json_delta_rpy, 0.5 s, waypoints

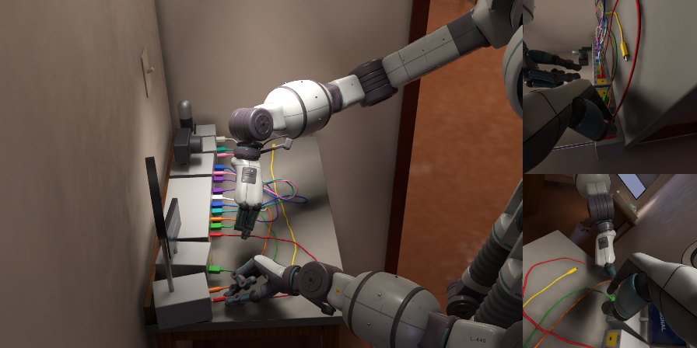R 642 156 124, 20 5 -98, -21 98 1, 8, tips 22 38 153, 24 78 155, 9 54 93. L 642 307 40, 79 31 -53, -42 90 -11, 0, tips 22 -47 154, 25 -67 155, 9 -56 79. Base. Camera 327 1274 1084, 19 -80 -57, -98 -21 -4

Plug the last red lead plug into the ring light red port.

{"right": {"position": {"x": -0.5, "y": -0.2, "z": -1.3}, "grip": 0.06, "thumb": {"thumb_x": 0.1, "thumb_y": 0.4, "thumb_z": 0.1}, "index": {"index_x": -0.2, "index_y": -0.5, "index_z": 0.0}, "middle": {"middle_x": 0.0, "middle_y": -0.1, "middle_z": -0.3}}, "left": {"position": {"x": 7.4, "y": 3.6, "z": 2.0}, "rotation": {"roll": 0.0, "pitch": -0.1, "yaw": 0.0}, "thumb": {"thumb_x": 2.8, "thumb_y": -25.3, "thumb_z": -9.1}, "index": {"index_x": 4.6, "index_y": 24.1, "index_z": -10.1}, "middle": {"middle_x": 0.0, "middle_y": 0.5, "middle_z": -0.6}}, "base": {"forward": 0.1, "left": 0.1, "turn_left": 0.0}}
